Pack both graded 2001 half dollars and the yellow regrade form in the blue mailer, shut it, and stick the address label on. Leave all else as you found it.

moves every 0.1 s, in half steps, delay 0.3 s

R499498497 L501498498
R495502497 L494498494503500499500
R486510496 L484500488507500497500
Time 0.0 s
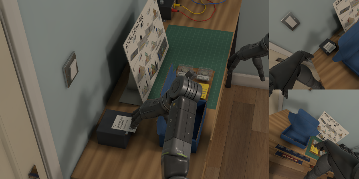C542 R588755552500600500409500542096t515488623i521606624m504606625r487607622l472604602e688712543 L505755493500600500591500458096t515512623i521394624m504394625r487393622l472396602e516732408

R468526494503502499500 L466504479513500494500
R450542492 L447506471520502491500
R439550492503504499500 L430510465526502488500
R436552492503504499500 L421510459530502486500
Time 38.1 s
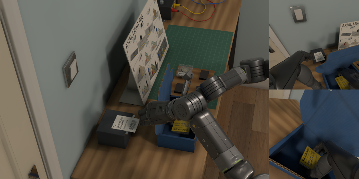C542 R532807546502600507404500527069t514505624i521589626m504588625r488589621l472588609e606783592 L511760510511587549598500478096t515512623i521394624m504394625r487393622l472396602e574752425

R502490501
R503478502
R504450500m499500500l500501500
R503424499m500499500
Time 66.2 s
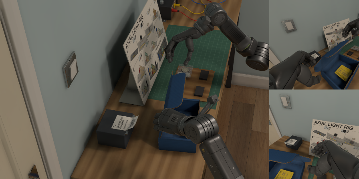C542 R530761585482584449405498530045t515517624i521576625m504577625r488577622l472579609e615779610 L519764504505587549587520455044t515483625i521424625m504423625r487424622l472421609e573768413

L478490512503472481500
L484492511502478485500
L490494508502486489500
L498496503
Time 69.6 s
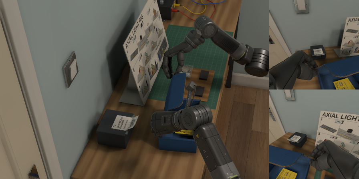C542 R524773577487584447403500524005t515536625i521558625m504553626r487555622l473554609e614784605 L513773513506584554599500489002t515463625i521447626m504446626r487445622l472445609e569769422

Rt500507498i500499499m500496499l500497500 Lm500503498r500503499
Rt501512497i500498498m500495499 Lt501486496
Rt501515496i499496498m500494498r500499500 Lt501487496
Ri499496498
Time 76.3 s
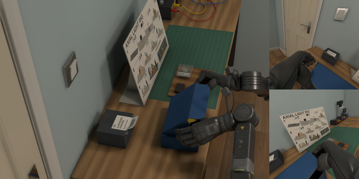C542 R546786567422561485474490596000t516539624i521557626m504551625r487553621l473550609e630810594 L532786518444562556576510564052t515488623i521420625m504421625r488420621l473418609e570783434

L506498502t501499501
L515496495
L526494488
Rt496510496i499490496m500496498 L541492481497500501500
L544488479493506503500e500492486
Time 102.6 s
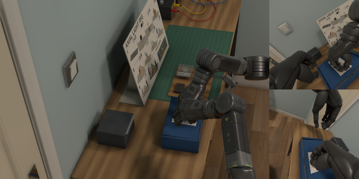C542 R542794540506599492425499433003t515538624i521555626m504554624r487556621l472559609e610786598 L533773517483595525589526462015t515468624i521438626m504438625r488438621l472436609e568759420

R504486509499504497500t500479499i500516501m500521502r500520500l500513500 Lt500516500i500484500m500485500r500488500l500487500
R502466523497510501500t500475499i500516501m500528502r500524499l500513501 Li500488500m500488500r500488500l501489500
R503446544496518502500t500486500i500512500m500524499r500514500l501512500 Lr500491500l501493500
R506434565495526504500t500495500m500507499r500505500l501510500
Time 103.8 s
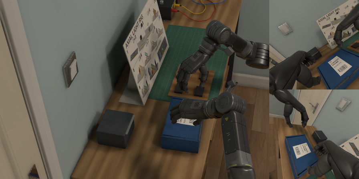C542 R543774563499599486408493461051t515514624i521579626m504580626r488580622l473582610e615779611 L533772517483595525589526462049t515485624i521421626m504421625r488420621l473419609e568758420

hold
hold
hold
hold
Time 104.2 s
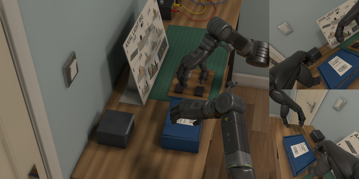C542 R543773564499599486407493463051t515514624i521579626m504580626r488580622l473582610e615778611 L533773517483595525589526462049t515485624i521421626m504421625r488420621l473419609e568759420

hold
hold
hold
hold
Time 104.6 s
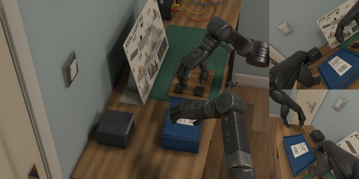C542 R543773564499599486407493463051t515514624i521579626m504580626r488580622l473582610e615778611 L533773517483595525589526462049t515485624i521421626m504421625r488420621l473419609e568759420

hold
hold
hold
hold
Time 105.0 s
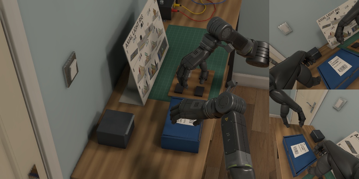C542 R543773564499599486407493463051t515514624i521579626m504580626r488580622l473582610e615778611 L533773517483595525589526462049t515485624i521421626m504421625r488420621l473419609e568759420

done
